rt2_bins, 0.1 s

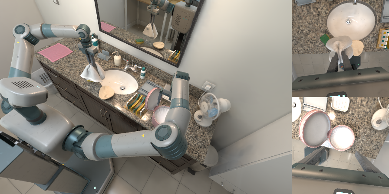R 510 -513 253, 0 0 -100, 0 -100 0, 128. L 577 146 253, 0 0 -100, 0 -100 0, 16. Base. Camera -23 -524 984, 58 19 -80, 44 -89 10

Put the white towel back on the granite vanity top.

0 128 128 128 128 128 128 0 129 132 128 128 128 128 237 128 128 128
